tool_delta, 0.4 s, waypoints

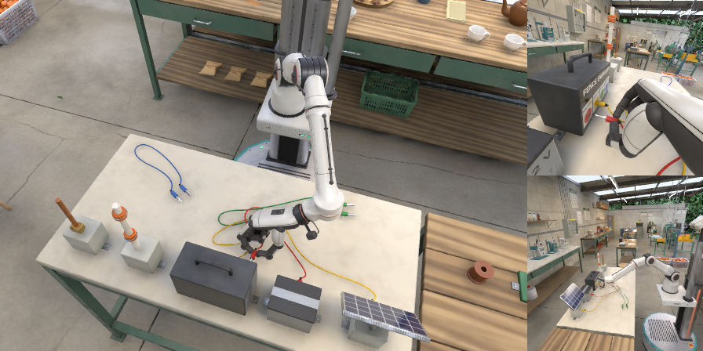R -5 1085 529, -34 85 -40, -92 -20 35, 0, tips 25 50 154, 26 80 156, 9 64 88, -14 61 79, -31 59 72. Base. Camera 1985, 2 79 61, 100 -3 0

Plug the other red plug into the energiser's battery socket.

R509498509494492497499t502511495i502489494m500499500r500500500l501500500
